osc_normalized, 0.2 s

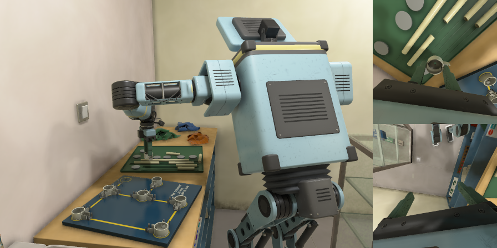R 318 -181 1006, 0 0 -100, 0 100 0, 110. L 358 490 814, -1 1 -100, -98 -22 1, 42. Base. Camera -909 604 1249, 95 -23 -23, -24 -97 -2

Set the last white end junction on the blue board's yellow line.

[0.000, 0.000, 0.000, 0.000, 0.000, 0.000, -1.00, -0.140, 0.137, -0.001, -0.002, 0.005, -0.220, 0.44, 0.000, 0.000, 0.000]
